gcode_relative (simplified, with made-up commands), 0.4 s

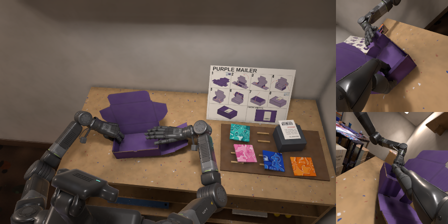R 525 -136 72, -10 45 -89, 7 89 45, 30, tips 56 104 74, 27 144 97, 4 153 102, -18 145 97, -40 123 85. L 552 117 42, 12 -10 -99, 2 100 -9, 3, tips 16 -41 123, 22 -60 124, 4 -58 123, -10 -44 56, -22 -42 51. Base. Camera -199 -300 1241, 62 11 -77, 12 -99 -5

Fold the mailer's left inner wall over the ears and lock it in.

T1 G91 G1 X0.0 Y0.0 Z0.0 A0.0 B0.0 C0.0 S29.3
T2 G91 G1 X0.0 Y0.0 Z0.0 A0.0 B0.0 C0.0 S0.0
T2 M100 (thumb) -1.5 5.5 4.5
T2 M100 (index) 0.9 -2.0 1.1
T2 M100 (middle) 0.1 -3.2 1.3
